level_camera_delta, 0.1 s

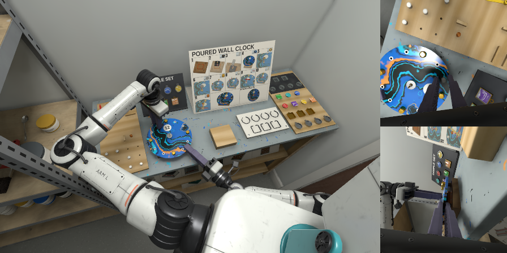R 16 702 328, -72 0 69, 0 100 0, 6. L -121 683 437, -1 100 0, -73 0 69, 24. Base. Camera 744, 3 85 53, 100 -4 0

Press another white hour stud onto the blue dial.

R500500500500500500494 L499491499
